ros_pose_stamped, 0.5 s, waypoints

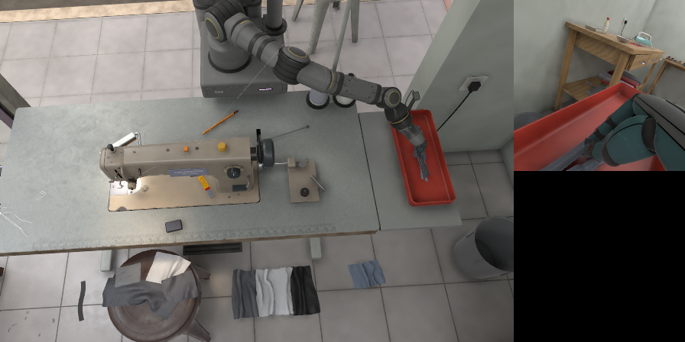R 396 602 789, -3 48 -88, 95 28 12, 0, tips 13 33 105, 14 46 106, 6 37 58. Base. Camera 994 68 1942, -43 0 -91, 5 100 -2
pose: {position: {x: 0.3959, y: 0.6019, z: 0.7887}, orientation: {x: -0.569, y: -0.784, z: -0.193, w: 0.158}}
gripper: {position: 0.0000}
thumb: {thumb_x: 0.0128, thumb_y: 0.0329, thumb_z: 0.1050}
index: {index_x: 0.0137, index_y: 0.0462, index_z: 0.1061}
middle: {middle_x: 0.0056, middle_y: 0.0369, middle_z: 0.0575}
base: {forward: 0.0000, left: 0.0000, turn_left: 0.000}

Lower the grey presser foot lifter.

gripper: {position: 0.0102}
thumb: {thumb_x: 0.0128, thumb_y: 0.0229, thumb_z: 0.1040}
index: {index_x: 0.0129, index_y: 0.0552, index_z: 0.1052}
middle: {middle_x: 0.0056, middle_y: 0.0370, middle_z: 0.0617}
